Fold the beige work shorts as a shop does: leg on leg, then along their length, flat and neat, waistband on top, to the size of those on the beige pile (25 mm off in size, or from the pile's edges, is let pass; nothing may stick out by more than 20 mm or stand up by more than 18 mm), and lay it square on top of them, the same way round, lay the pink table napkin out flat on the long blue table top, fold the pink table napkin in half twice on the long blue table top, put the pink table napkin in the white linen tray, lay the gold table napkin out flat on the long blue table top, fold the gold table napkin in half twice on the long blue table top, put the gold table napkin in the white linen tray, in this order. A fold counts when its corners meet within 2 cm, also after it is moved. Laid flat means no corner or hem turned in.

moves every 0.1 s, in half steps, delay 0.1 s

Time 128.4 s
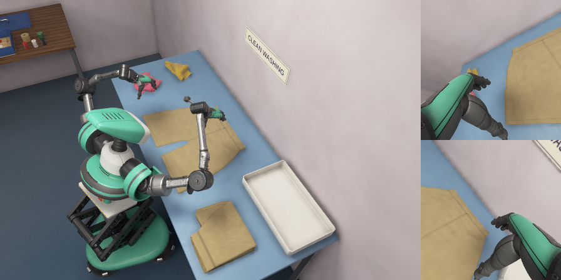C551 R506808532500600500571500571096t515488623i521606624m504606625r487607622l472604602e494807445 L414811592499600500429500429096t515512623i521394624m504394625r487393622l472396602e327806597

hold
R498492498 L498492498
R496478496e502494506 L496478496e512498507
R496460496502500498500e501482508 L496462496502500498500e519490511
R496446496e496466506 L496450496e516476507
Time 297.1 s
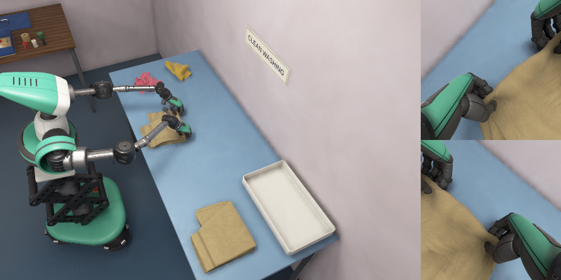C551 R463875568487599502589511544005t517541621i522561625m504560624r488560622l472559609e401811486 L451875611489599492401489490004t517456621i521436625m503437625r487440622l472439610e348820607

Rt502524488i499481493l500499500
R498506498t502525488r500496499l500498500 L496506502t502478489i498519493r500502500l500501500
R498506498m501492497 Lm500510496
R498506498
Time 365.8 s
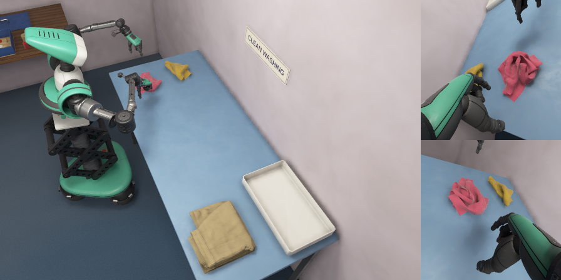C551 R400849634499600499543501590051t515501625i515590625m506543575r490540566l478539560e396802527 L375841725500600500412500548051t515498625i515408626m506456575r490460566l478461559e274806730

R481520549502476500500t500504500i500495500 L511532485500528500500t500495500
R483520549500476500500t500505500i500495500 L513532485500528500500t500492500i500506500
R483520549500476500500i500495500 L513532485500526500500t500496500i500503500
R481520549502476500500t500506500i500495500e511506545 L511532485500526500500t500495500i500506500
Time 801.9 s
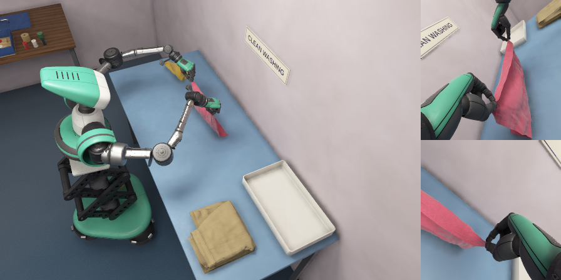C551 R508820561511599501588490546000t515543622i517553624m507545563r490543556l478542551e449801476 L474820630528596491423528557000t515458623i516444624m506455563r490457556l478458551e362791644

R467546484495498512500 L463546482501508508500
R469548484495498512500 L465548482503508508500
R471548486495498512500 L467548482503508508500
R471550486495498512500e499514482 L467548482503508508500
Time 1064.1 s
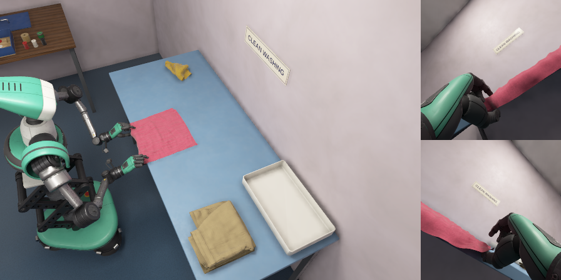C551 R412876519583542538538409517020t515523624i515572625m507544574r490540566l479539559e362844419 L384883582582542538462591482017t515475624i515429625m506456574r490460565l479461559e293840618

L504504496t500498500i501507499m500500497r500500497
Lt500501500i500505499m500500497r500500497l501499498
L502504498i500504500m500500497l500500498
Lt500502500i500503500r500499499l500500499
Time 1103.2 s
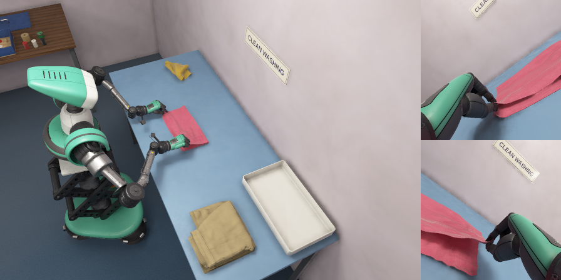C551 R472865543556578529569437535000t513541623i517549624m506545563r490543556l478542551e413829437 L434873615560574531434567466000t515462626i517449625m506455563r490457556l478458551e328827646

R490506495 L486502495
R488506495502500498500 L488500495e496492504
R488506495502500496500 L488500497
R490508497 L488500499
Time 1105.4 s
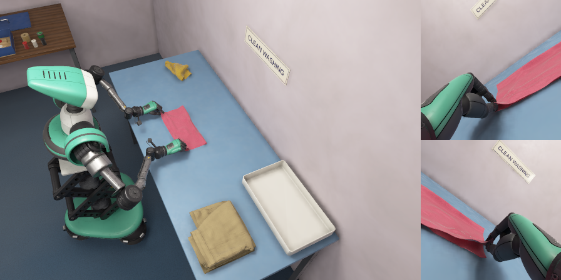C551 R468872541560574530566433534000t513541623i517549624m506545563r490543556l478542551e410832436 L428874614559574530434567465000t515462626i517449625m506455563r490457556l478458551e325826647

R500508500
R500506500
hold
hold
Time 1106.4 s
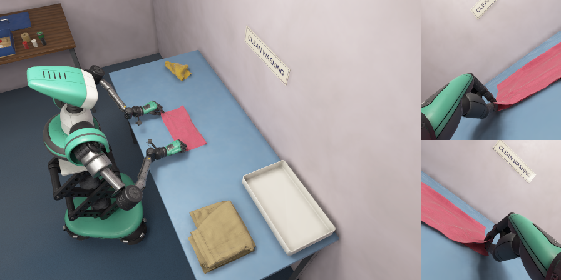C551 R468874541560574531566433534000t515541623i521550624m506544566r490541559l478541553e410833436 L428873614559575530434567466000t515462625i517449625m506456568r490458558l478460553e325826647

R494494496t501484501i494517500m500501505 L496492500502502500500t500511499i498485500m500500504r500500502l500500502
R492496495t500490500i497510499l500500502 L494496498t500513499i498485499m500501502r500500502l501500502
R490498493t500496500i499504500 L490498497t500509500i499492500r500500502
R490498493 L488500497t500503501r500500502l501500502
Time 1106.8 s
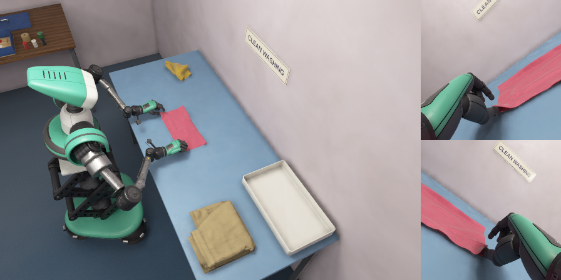C551 R467873540559574531566433534014t515527624i515567625m506544573r490540566l478540557e410832435 L427872614560574530434567467009t515470624i515435625m506456574r490459562l478460557e324825647

R490500493t500501500l501500501 L490500497r500500502l500500502
R490498493 L490500497t500499500
R490498493l500500501 L490500495r500501501
R490498493l500499501 L490498495498500502500r500501501
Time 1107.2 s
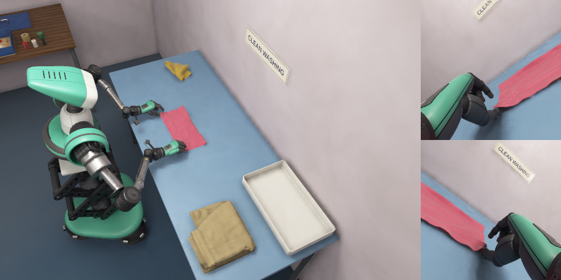C551 R464872539559574531566433534014t515527624i515567626m506544574r490540566l479540558e409831433 L425872613560574530434567467013t515473625i515433625m506456574r490459565l478461559e322825648

R490498493498500502500 L490498495
R490498493 L490498497498500502500
R490496495498500502500 L490498497498500504500
R490496495498500504500 L490496497
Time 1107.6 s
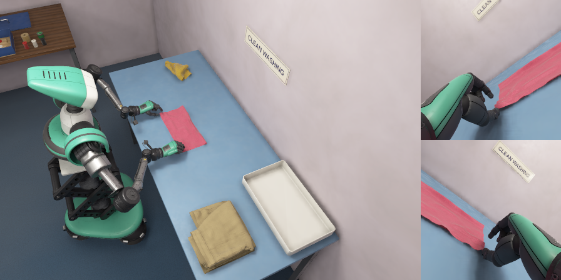C551 R462872537559575530567434535014t515527624i515567626m506544574r490540566l478539559e408830432 L423872612559575530433566466013t515473624i515433625m506456574r490460566l478461559e321824648

R492496495 L492496497
R496496496 L494498496
R496498498 L496498498500500502500
hold
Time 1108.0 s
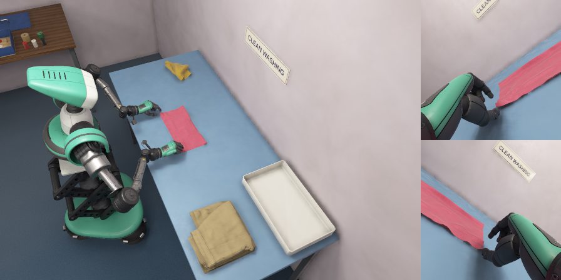C551 R461872536557576530568435535014t515527624i515567626m506544574r490540566l478539559e408829431 L421871611558576529432565466013t515473624i515433625m506456574r490460566l478461559e320824648

hold
hold
R502494498498498504500 L500494500498498502500
R504486498496494506500 L500488500496498504500
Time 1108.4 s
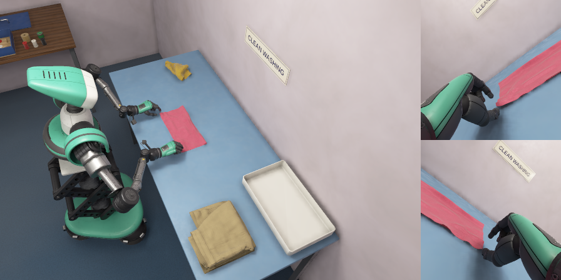C551 R460871536557576530568436535014t515527624i515567626m506544574r490540566l478539559e408829430 L421871611557577529431564466013t515473624i515433625m506456574r490460566l478461559e320824648

R506478500495490508500 L502478504494496506500
R510472501493486510500 L507472508493494510500t500501500
R512472503491484513500 L511472511493492512500
R514476505489482513500t500499500i500501499 L513478511491490515500t500501500i500499500e518482505
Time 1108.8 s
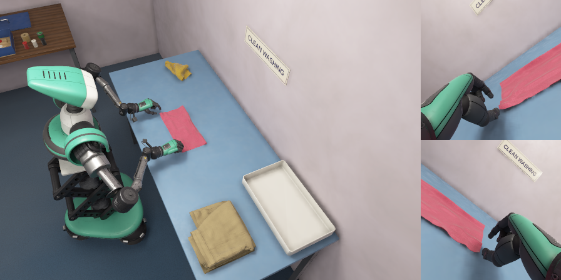C551 R461869536552580530569440541014t515527624i515567626m506544574r490540566l478539559e408824428 L421868612553580528430560462013t515473624i515433625m506456574r490460566l478461559e320822649

R517482509489480515500 L515480513489488515500
R521484511489480515500t500498500i500502500 L519482515489488517500t500501500
R525484510487480515500 L521484517491488517500i500499500
R527484512487480515500 L523486517491488515500t500502500
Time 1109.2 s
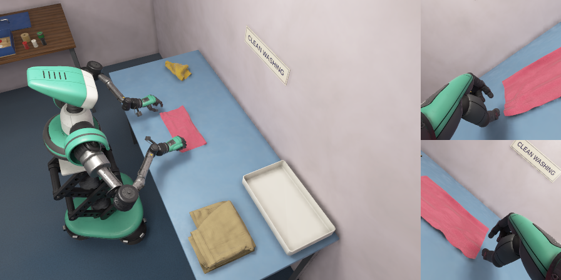C551 R465864538538588530568452556015t515526624i515567625m506544574r490540566l478539559e410818428 L424864615541588525427548452014t515474624i515432625m506456574r490460566l478461559e324819649

R527484514489482513500e523478517 L525486516491488513500i500499500
R523488515491484511500t500499500e523480521 L523486517491490513500i500499500
R517490511495488508500 L517490511493494508500
R512494507496492506500 L512492507496496506500
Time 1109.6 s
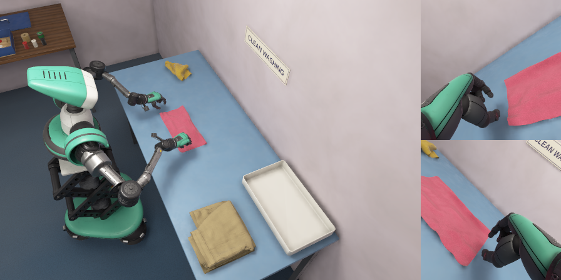C551 R469861540527593526564462567017t515525624i515569626m506544574r490540566l478539559e415814431 L428861617531592523427538444016t514475624i515432625m506456574r490460566l478461559e330817649

R506496504
hold
hold
R500500504500496500500 L504500502500496500500
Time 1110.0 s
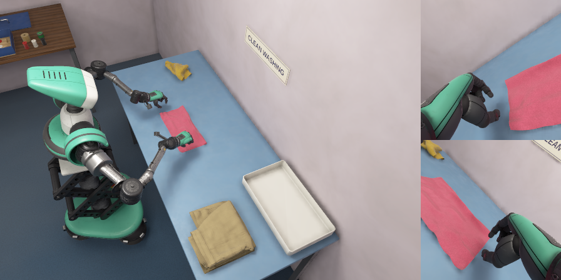C551 R471860541522594525562466571017t515524624i515569626m506544574r490540566l478539559e416813433 L430860619526594521427534441017t514476624i515431625m506456574r490460566l478461559e332817648

R505502510500492500500 L510502503500494500500
R509504515500486500500 L520504503500490500500
R509508519500482500500 L526506502500488500500
R512510525500476500500 L530508502500484500500
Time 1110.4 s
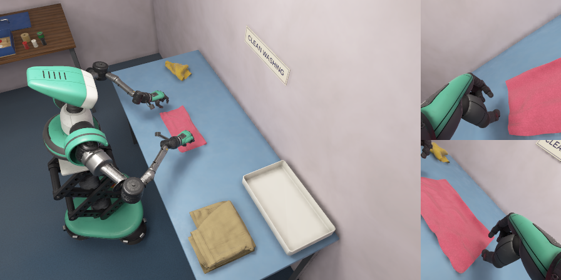C551 R472861543521594527558466574017t515524624i515569626m506544574r490540566l478539559e417813434 L432861619525594522429534438017t514476624i515431625m506456574r490460566l478461559e335818647

R512508527500474500500 L532508502500482500500
R514508527500474500500 L532508502500482498500e545506479
R514508525500474500500 L532508504500482498500
R512508525500472500500 L530508504500482500500
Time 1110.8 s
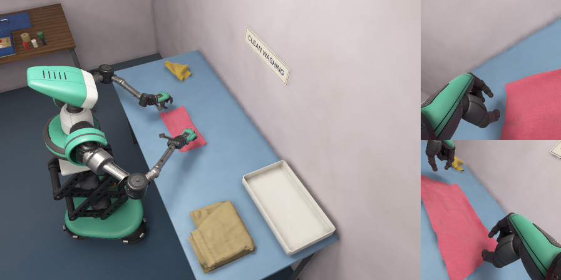C551 R475863550515594530542467584017t515524624i515569626m506544574r490540566l478539559e421813439 L439863620523594525439534429017t514476624i515431625m506456574r490460566l478461559e344820643

R510508523500472500500 L526508502500482500500
R509508519500474500500 L524508500502482500500
R509508517502474500500 L520508503502482500500
R507506514502472500500 L516508501500482500500
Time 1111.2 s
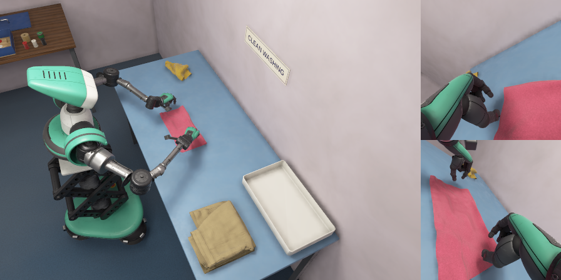C551 R477865554509594532525467591017t515524624i515569626m506544574r490540566l478539559e425815446 L445865621519594529449534421017t514476624i515431625m506456574r490460566l478461559e352822638

R505508512500472500500 L512510501500482500500
R503512508500476498500 L508514499500484500500
R500518504500480498500 L504518500500486500500
R500524500 L502522498
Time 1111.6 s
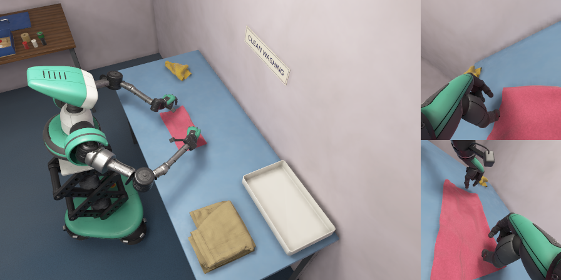C551 R478867556503594533510466594017t515524624i515569626m506544574r490540566l478539559e426820452 L447867621515594530458534416017t514476624i515431625m506456574r490460566l478461559e358824633

R500526500 L500526500
R500524500 L498524500
R500516500 L498518500
R500508500
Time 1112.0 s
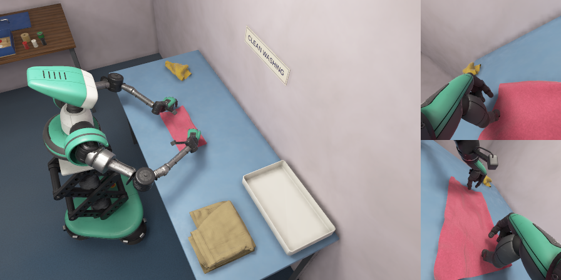C551 R478873557502594534505466594017t515524624i515569626m506544574r490540566l478539559e426823454 L447872621514594531461534415017t514476624i515431625m506456574r490460566l478461559e359827631

R500502500
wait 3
R500500498 L500500500
L500502500
R500502500 L500504500
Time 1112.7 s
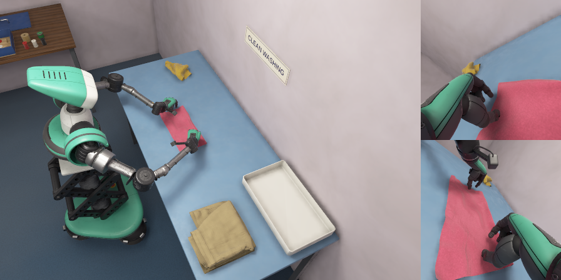C551 R478873556502594533505466594017t515524624i515569626m506544574r490540566l478539559e426823455 L448873621514594531460534415017t514476624i515431625m506456574r490460566l478461559e359827631

hold
R498502500 L500502500
R498502500 L498502500
R500504500 L498504500
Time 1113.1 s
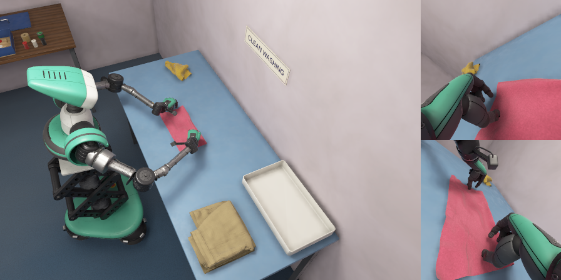C551 R478874556502594534505466594017t515524624i515569626m506544574r490540566l478539559e426824455 L448874621514594531460534415017t514476624i515431625m506456574r490460566l478461559e359827631

hold
R500504500
hold
Lt501502500
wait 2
R498502500 L502502502
R494502498502502502500 L504504502500504500500t500502501
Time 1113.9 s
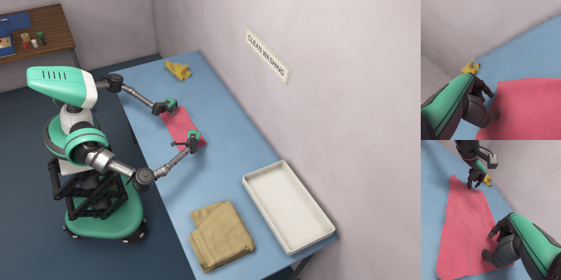C551 R478874556502594533505467594017t515525624i515569626m506544574r490540566l478539559e426824455 L447874621515594531460534415016t515475624i515431625m506456574r490460566l478461559e358827631

R490502497502506502500t501498501 L508502501500508500500
R486502493500510500500 L510502503502510500500
R480502493500514500500 L514504505502514500500t501503501
R477504491500516500500 L516504507500516500500
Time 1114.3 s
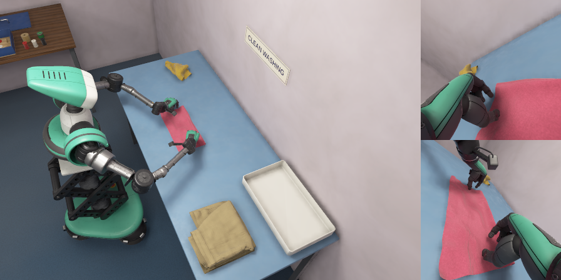C551 R476874556503594534509466594016t514526624i515569626m506544574r490540566l478539559e425823452 L449874621516594530457534417016t514475624i515431625m506456574r490460566l478461559e358827631

R477504489500518502500t501497501 L518502507500518500500
R475504490500518502500t502496501 L518502505500518500500
R475504492500518500500 L518502503500518500500
R475504492500518500500t502495500 L518502503500518500500t502502500
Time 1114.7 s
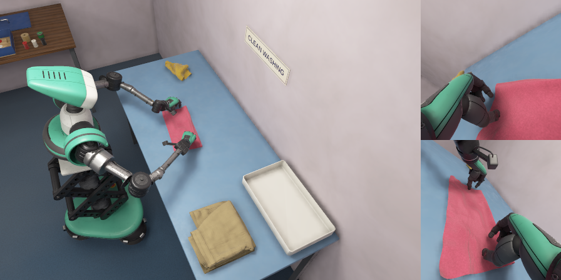C551 R471874553508594533522466591015t515527625i515569626m506544574r490540566l478539559e423820445 L453874622519594528445534423017t514476625i515431625m506456574r490460566l478461559e356826633

R473502492500518500500t502494500 L518502505502518500500
R473502492500518502500 L520502503502518500500
R474502494500518502500t501494501 L520502501500518498500
R474502494500518500500 L520504501500520498500
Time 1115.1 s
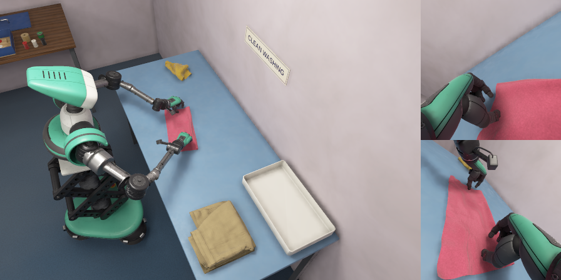C551 R466874552512594532534466588017t516524624i515569626m506544574r490540566l478539559e421816441 L457874622523594526436534431018t515477624i515431625m506456574r490460566l478461559e355825634

R472502496500518500500 L518502499500520500500
R474504496500518500500 L518502499500518500500t501501500
R476504496500518500500 L520502499500518500500
R474504496500518500500t500497501 L520502497500518500500
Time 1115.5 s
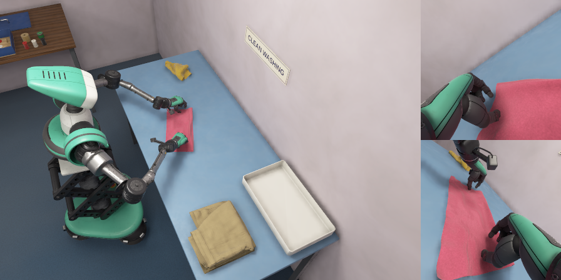C551 R461874551515594531543466583018t516523624i515569626m506544574r490540566l478539559e418820437 L460874622526594522428534439018t515476624i515431625m506456574r490460566l478461559e354824635

R474502498500518500500 L518502497500518500500t501500501
R474502498500518500500t500496500 L518502495500518498500
R474504500500520500500 L518502495500518498500
R474504500500520500500 L518504495500518500500
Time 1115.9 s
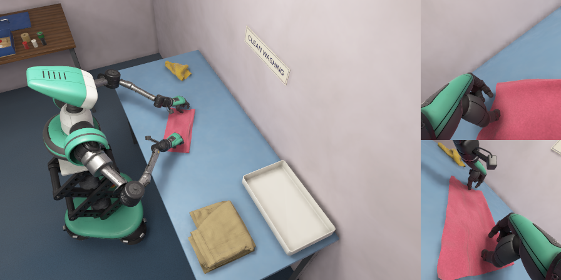C551 R455874550520594528555466576018t515524624i515569626m506544574r490540566l478539559e415824436 L465874621529594518420534450016t515475625i515431625m506456574r490460566l478461559e354824636

R474502502500518500500 L520502493500518500500
R474502502500518500500t501497501 L519502491500518500500
R476502502500518500500 L517504491500518500500
R478502503500516500500 L515504491500516498500t501502500
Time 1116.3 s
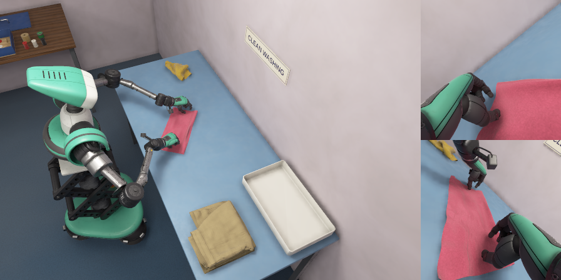C551 R450874550523594525564466569018t515524624i515569626m506544574r490540566l478539559e414828436 L469874619531594515414534461016t515475625i515431625m506456574r490460566l478461559e354823636

R482502503500514500500 L512504493500512498500
R488502501500510502500 L510504495500508500500t500502500
R492502501500506502500 L506502496500506500500
Lt500502500
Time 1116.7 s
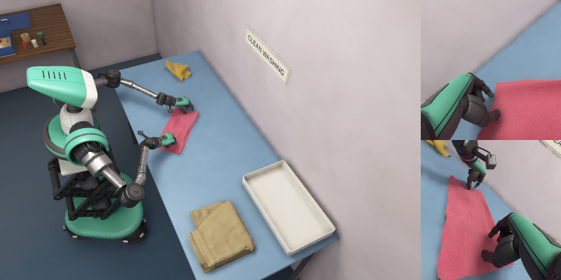C551 R447874550525594523570466563018t515524624i515569626m506544574r490540566l478539559e413831438 L471874618532594512412534468017t515475625i515431625m506456574r490460566l478461559e355823636

Rt501498501
hold
Rt501498500 Lt501502500
R498502502500502500500 L502502500
R494502502500504498500 L504504498500502500500
R490502503500508498500 L508504495500506500500
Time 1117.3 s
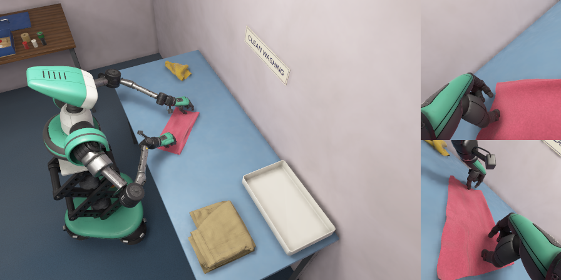C551 R446874550525594523570466562018t515524625i515569626m506544574r490540566l478539559e413831438 L471874617532594512411534469017t515475624i515431625m506456574r490460566l478461559e355823636

R486502503500510500500 L510502493500510500500
R482502505500514500500 L513502491500514500500t501503501
R478502505500516500500 L515502489500516500500
R476502506500518500500 L515502487498518500500
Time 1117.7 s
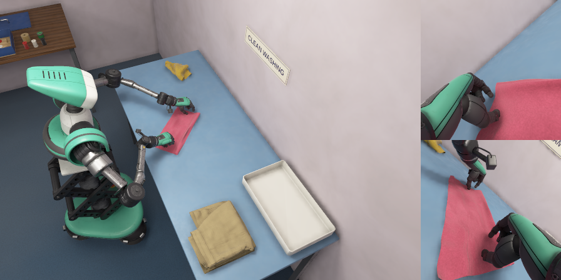C551 R444874551527594521575466557017t515524624i515569626m506544574r490540566l478539559e413835441 L473874616533594510409534475017t515476624i515431625m506456574r490460566l478461559e356822635

R476502506500518500500 L515504485498518500500
R476502508500518500500 L515504485500518500500
R477502510498518498500 L515504485500518500500
R479502509498518498500 L515502483500518498500t502502500
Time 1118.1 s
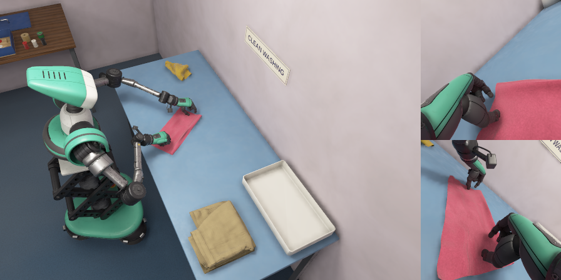C551 R439874552529594518581466547017t515524624i515569626m506544574r490540566l478539559e412840446 L476874613533594505407534487017t514476624i515431625m506456574r490460566l478461559e358820635

R479504509500518500500 L513502483500518498500
R479504509500518500500 L513502481500518500500t502501500
R477502510500518500500 L513502481500518500500
R477502512500518500500t501497501 L513502479500518500500t501501501
